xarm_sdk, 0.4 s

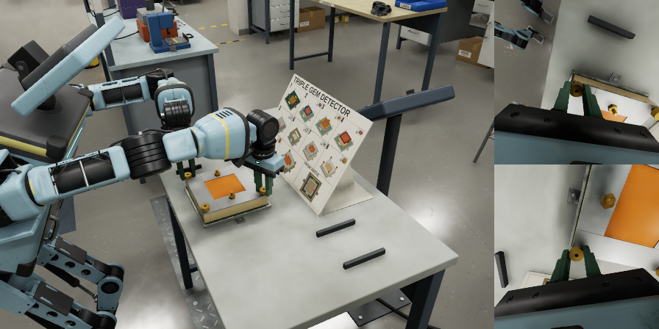R 678 -91 64, 0 0 -100, -68 73 0, 25. L 457 31 65, 0 -1 -100, 93 36 0, 23. Base. Camera 554 -1004 749, 7 84 -54, 99 -12 -5
right.set_servo_cartesian([678.4, -91.1, 64.1, 179.9, 0.0, -137.0])
right.set_gripper_position(191)
left.set_servo_cartesian([457.5, 30.7, 64.9, 179.9, 0.5, 111.4])
left.set_gripper_position(179)
base.move(0.0, 0.0, 0.0)

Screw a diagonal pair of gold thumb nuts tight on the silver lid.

right.set_servo_cartesian([679.0, -90.4, 65.1, 179.9, 0.0, -137.9])
right.set_gripper_position(307)
left.set_servo_cartesian([457.3, 30.6, 65.9, 179.9, 0.5, 110.8])
left.set_gripper_position(298)
